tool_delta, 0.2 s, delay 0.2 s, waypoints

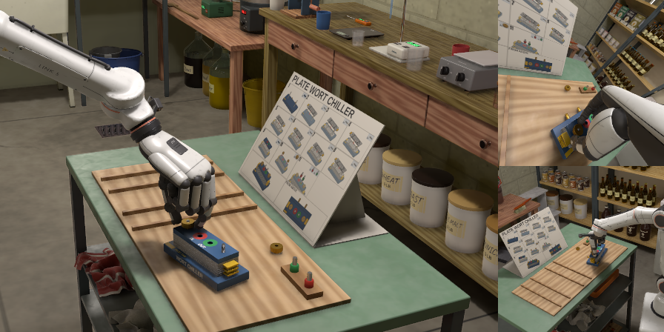R -110 710 1355, -1 100 -1, 93 1 -37, 14, tips 21 43 176, 22 93 178, 9 63 99, -14 58 88, -31 58 80. Base. Camera 806, 1 40 92, 100 -3 0

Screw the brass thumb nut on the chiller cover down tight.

R500500500501500499487t480510500i518491500m500500499r500500500l500500500 B500500500
